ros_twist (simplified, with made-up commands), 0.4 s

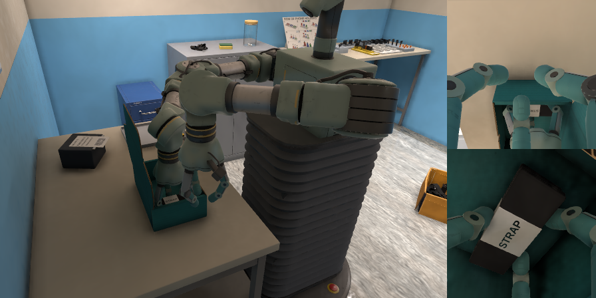R 549 83 29, 0 0 -100, 0 100 0, 51, tips 0 -37 147, 28 16 146, -27 15 146. L 525 241 164, 0 0 -100, 86 50 0, 29, tips 0 23 146, 19 -12 146, -20 -11 146. Base. Camera 726 757 602, -38 -78 -50, -91 42 3

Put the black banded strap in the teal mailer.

right_twist: {linear: {x: 0.000, y: 0.002, z: -0.003}, angular: {x: 0.00, y: 0.00, z: 0.00}}
right_gripper: {position: 0.050}
right_thumb: {thumb_x: 0.000, thumb_y: -0.044, thumb_z: 0.011}
right_index: {index_x: 0.026, index_y: 0.034, index_z: 0.012}
right_middle: {middle_x: -0.016, middle_y: 0.027, middle_z: 0.007}
left_twist: {linear: {x: -0.002, y: 0.000, z: 0.000}, angular: {x: 0.00, y: 0.00, z: 0.00}}
left_gripper: {position: 0.030}
left_thumb: {thumb_x: 0.000, thumb_y: 0.000, thumb_z: 0.000}
left_index: {index_x: 0.000, index_y: 0.000, index_z: 0.000}
left_middle: {middle_x: 0.000, middle_y: 0.000, middle_z: 0.000}
cmd_vel: {linear: {x: 0.000, y: 0.000}, angular: {z: 0.000}}
